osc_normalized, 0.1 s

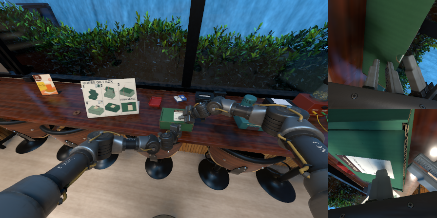R 693 -117 100, 44 52 -73, -89 13 -43, 0. L 636 -108 62, 80 -45 -40, 42 -5 91, 14. Base. Head 0 40. Camera 135 0 652, 77 0 -64, 0 -100 0

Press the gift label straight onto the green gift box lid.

[-0.004, 0.000, 0.002, 0.000, 0.000, 0.000, 1.00, 0.000, 0.000, 0.000, 0.000, 0.000, 0.000, 0.74, 0.000, 0.000, 0.000, 0.000, 0.000]
